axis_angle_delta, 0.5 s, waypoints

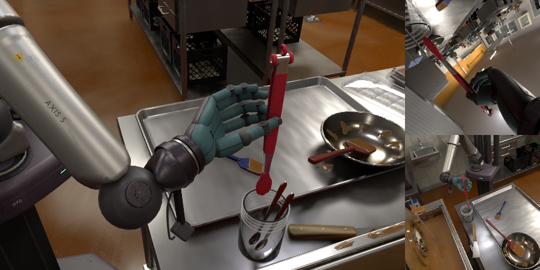R 573 187 301, 72 65 24, -63 76 -15, 7, tips 18 42 124, 22 64 123, 6 62 119, -12 76 122, -28 78 109. Camera 729 -242 611, -43 67 -61, 84 55 1

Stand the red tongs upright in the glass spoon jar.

position: -0.2 0.2 -9.9; rotation: 0.94 -0.33 0.07 0.8; gripper: 0.0; thumb: 0.2 2.7 -1.3; index: -0.1 -1.3 -0.5; middle: -0.1 -1.1 -0.6; ring: 0.0 0.0 0.0; little: 0.0 0.0 0.0
